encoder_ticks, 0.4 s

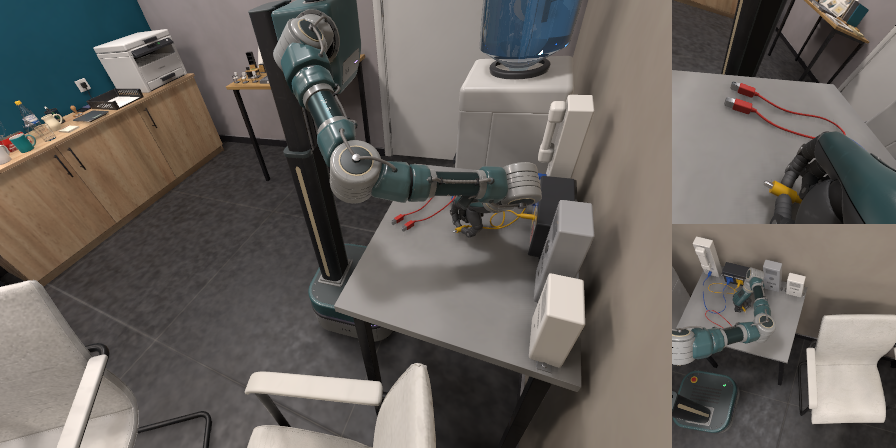R joints 45 45 -58 72 95 -97 -105, 449 -244 17, -11 -9 -99, -61 79 0, 0, tips 17 36 105, 19 56 107, 7 44 64, -10 41 58, -21 40 52. Torso joints 750. Base. Camera 473 -906 624, -38 67 -64, 92 36 -17
2561,2560,1394,2870,3128,943,850,0,17,36,105,19,56,107,7,44,64,-10,41,58,-21,40,52,750,0,0,2048

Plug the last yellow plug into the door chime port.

2524,2616,1441,2943,3158,1015,996,0,20,55,94,23,37,94,7,45,62,-10,43,56,-22,42,51,750,0,0,2048
